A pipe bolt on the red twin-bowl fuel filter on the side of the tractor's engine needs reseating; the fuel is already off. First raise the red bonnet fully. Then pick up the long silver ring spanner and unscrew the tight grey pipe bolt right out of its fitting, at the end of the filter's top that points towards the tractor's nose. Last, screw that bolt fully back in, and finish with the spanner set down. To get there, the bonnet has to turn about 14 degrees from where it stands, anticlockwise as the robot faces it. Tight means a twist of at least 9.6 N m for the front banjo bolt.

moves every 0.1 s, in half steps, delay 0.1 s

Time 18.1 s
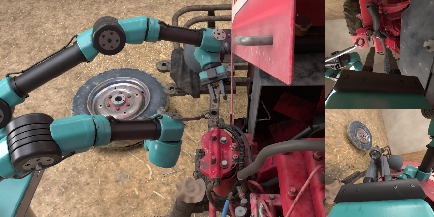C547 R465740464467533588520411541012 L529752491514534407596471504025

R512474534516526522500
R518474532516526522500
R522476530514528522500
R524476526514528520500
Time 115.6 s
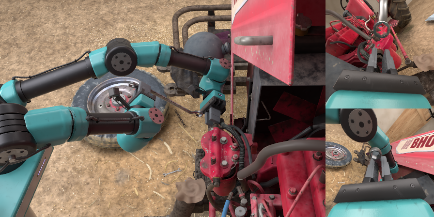C547 R466715478510501600565424495012 L521764475492500400445583505015

L496508498493500414500
L496512498491502398500
L498512498490502396500
L500508498495500440510
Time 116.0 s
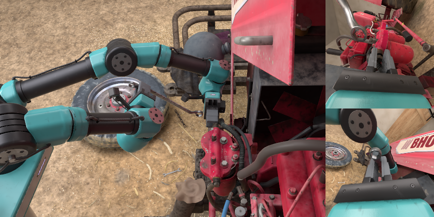C547 R466715478510501600565424495012 L521765475492500400502600500015

L498498498502500522507
L498492500507500582500
L502488500509500602500
L504488500509500602500
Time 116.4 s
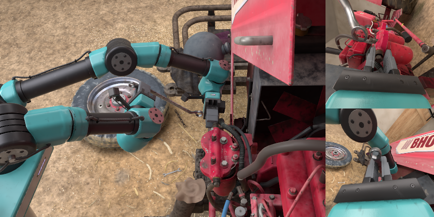C547 R466715478510501600565424495012 L521765474492500400480598502022

L506490500509500602500
L508492500507500600477
L504496498503500550500
L498502500498500470500
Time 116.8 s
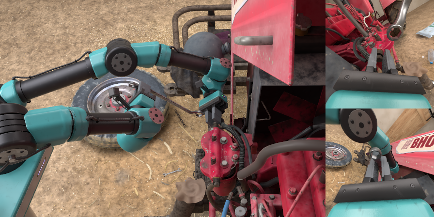C547 R466715478510501600565424495012 L522763474492500400420560507016

L494506500493500416500
L494508500491500400500
L494510500491500398500
L496512500491500398500
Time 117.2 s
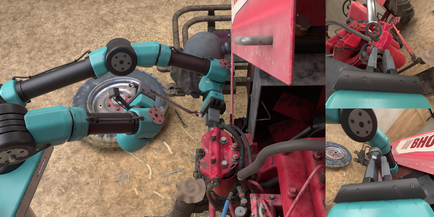C547 R466715478510501600565424495012 L521764474492500400468595503015

L498512500491502398510
L500506498497502458507
L498496498505500542500
L500490500507500590500
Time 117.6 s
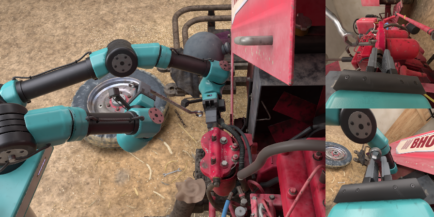C547 R466715478510501600565424495012 L521766474492500400512599499015

L502490500509500602500
L504490498509500602500
L506488498507500600500
L508490500507500596477
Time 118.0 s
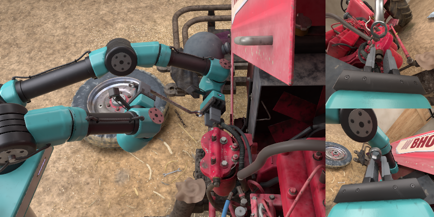C547 R466715478510501600565424495012 L521763474492500400442581505022

L502498500502500534500
L496502500495500456500
L492506500493500412500
L494510500491500400500
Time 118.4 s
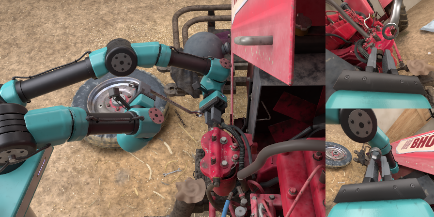C547 R466715478510501600565424495012 L521763474492500400438578505017

L496510500491500398500
L498512500490500396500
L498512500493500404510
L500504500498502472505
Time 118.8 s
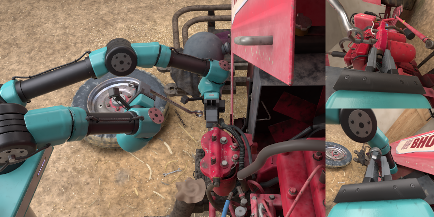C547 R466715478509501600565424495012 L521766474493500400509600499017

L500494500505502554500
L500490500509500594500
L502488498509500602500
L504490500507500602500
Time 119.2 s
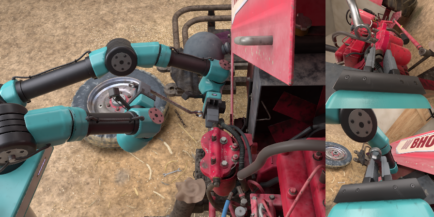C547 R466715478510501600565424495012 L521764474492500400473596503023

L506490500509500602500
L508492500507500588477
L502498498500500518500
L496504500495500444500
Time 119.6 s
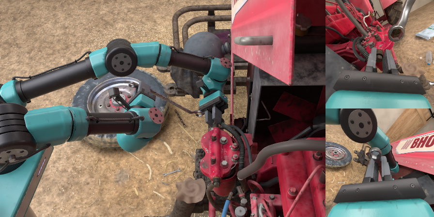C547 R466715478510501600565424495012 L522763474492500400420560507018

L494508500493500408500
L494510500491500400500
L496512500491500398500
L498512498490500396500
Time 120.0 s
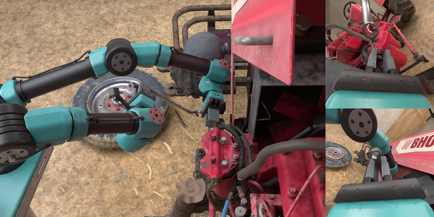C547 R466715478510501600565424495012 L521764474492500400475597502017

L500510498493500414510
L500502498500500488505
L500494500507500564500
L500490500509500598500
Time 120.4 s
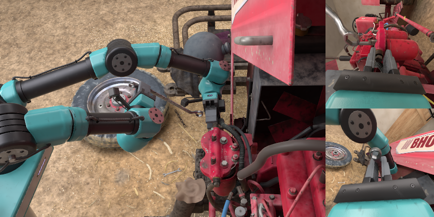C547 R466715478510501600565424495012 L521766474492500400507600500022

L502488498508500604500
L506488500508500604500
L508490500509500602500
L506492500507500576477
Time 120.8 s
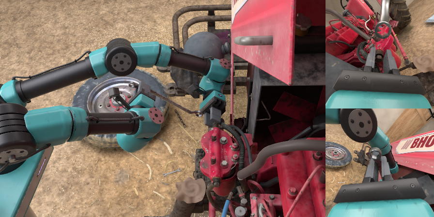C547 R466715478510501600565424495012 L521763474492500400435576505022

L500500498500500502500
L494506500493500434500
L494510500491500404500
L496512500490500396500
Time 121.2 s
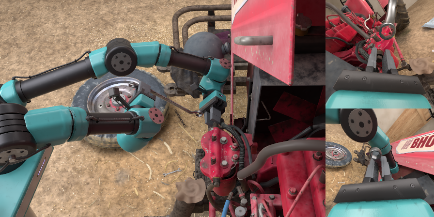C547 R466715478509501600565424495012 L521763474492500400443582504017

L498512500490500396500
L500512500490500396500
L500510500495500426510
L500500498500502504507
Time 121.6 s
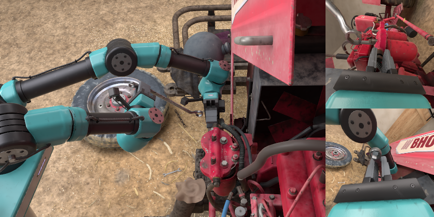C547 R466715478510501600565424495012 L521766474492500400515599498016

L500492498507500574500
L500488498509500600500
L502488498510500604500
L506490500509500602500
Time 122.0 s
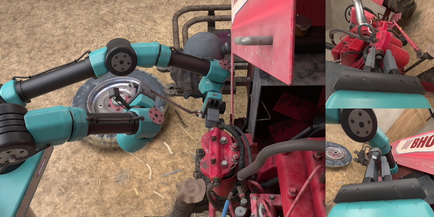C547 R466715478510501600565424495012 L521764474492500400465594503023

L508490500509500602500
L504494500505500566477
L498502500498500486500
L494506500493500424500
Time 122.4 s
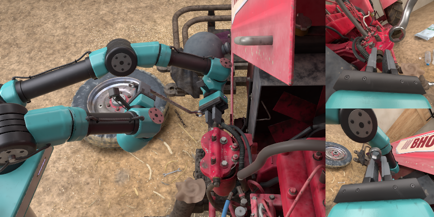C547 R466715478510501600565424495012 L522763474492500400422562507016

L494510500491500402500
L496512502490500396500
L498512500490500396500
L500512500490500396500
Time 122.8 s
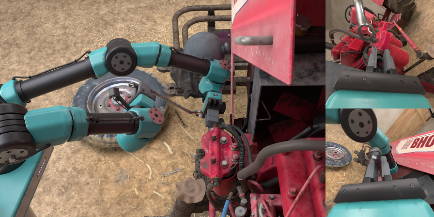C547 R466715478510501600565424495012 L520765474492500400483599501015

L502508500495502440510
L502498500502502522507
L500492498507500582500
L500488498507500602500
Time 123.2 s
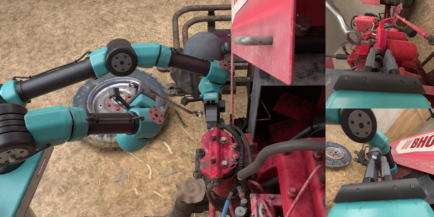C547 R466715478510501600565424494012 L521765474492501400499600501023

L504488498507500602500
L506490500509500602500
L508490500509500602477
L504496500503500550500
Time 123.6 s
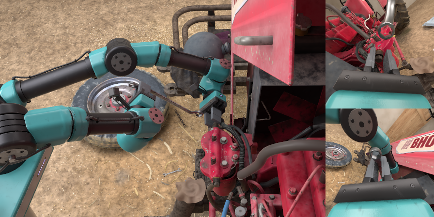C547 R466715478510501600565424495012 L521763474492501400430571506018

L498502500496500468500
L494504500493500430500
L496504500495500452500
L498500500498500484500
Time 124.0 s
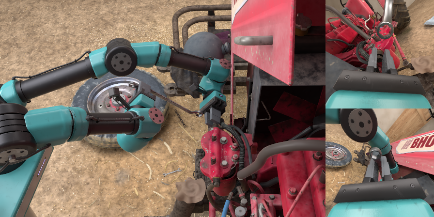C547 R466715478510501600565424495012 L521763474492500400443582505015

hold
hold
L498504500495500458500
L496508500493500414500
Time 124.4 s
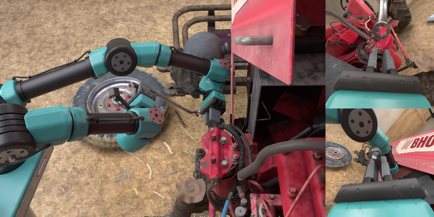C547 R466715478510501600565424495012 L521764474492500400448585504015

L496512500491500398500
L498512500490500396500
L500508498495502440510
L500498498502504524507
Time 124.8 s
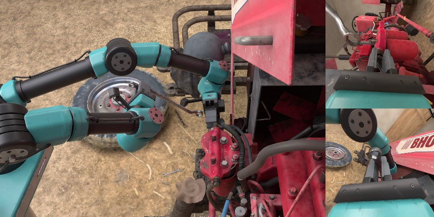C547 R466715478509501600565424495012 L520766474493500400518598498015

L500492498507502582500
L502490498507500600500
L504488498509500602500
L506488500509500602500
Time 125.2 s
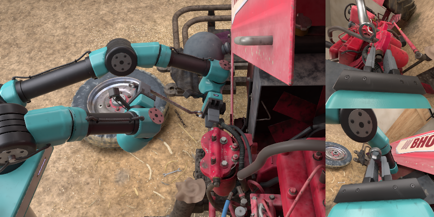C547 R466715478510501600565424494012 L521764474492500400462592503023

L508490500509500602477
L504496500505500550500
L498502500496500470500
L494506500491500418500
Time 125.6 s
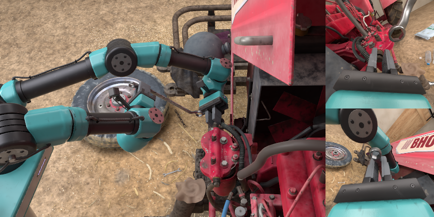C547 R466715478509501600565424495012 L522763474492500400423564507015

L494508500491500400500
L494510500490500396500
L496512500490500396500
L498512500491500398510
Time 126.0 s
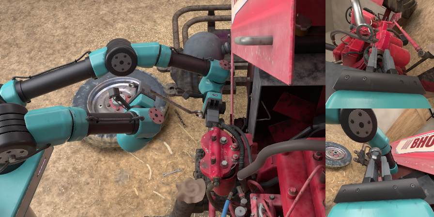C547 R466715478510501600565424495012 L521765474492500400486599501016

L500506500495504454507
L500496498503504536500
L500490498507504586500
L500488498507502602500
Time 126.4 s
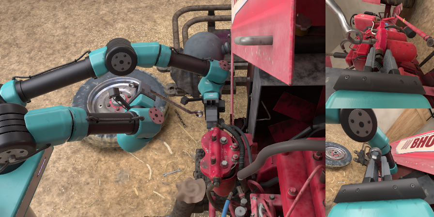C547 R466715478510501600565424495012 L521765474493501400495600501023

L504490498507500602500
L506490500507500600500
L508492500507500598477
L504496500503500536500
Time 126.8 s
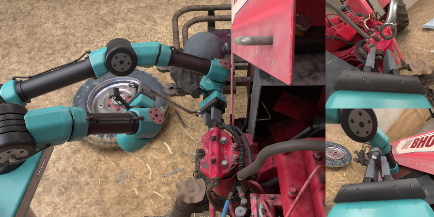C547 R466715478510501600565424495012 L521763474492500400428569506023

L496504500495500456500
L494508500493500410500
L494510500491500400500
L496512500491500398500
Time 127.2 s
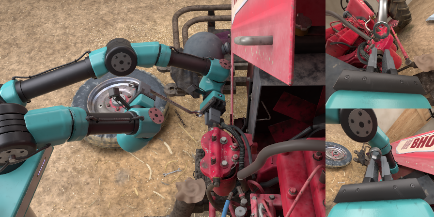C547 R466715478510501600565424495012 L521764474492500400454588504015

L498512500490500396500
L500512500493500404510
L502504498498504470507
L500494498503504550500
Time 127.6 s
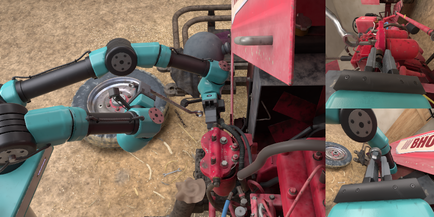C547 R466715478510501600565424495012 L521766474493500400519598499024

L498490498507502594500
L500490496509500602500
L504488498510500604500
L508490500507500602500
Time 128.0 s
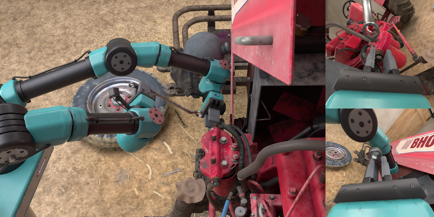C547 R466715478510501600565424495012 L521764474492500400454589504023

L508492500507500586477
L502498500502500518500
L494504500495500444500
L492508500491500408500
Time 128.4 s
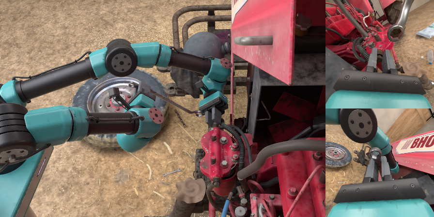C547 R466715478509501600565424495012 L522763474492500400427568506016

L494510500491500400500
L496510500490500396500
L498512500490500394500
L500510500493500414510
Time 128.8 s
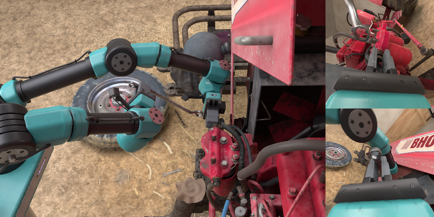C547 R466715478509501600565424495012 L520765474494500400493600501016

L502502498498504486507
L500494498503502562500
L500490498507502596500
L502490496507502602500
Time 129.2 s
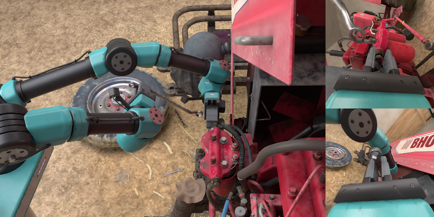C547 R466715478510501600565424495012 L521765474492500400487599501023

L504488498507500602500
L506490500509500602500
L506492500507500578477
L500500500500500504500
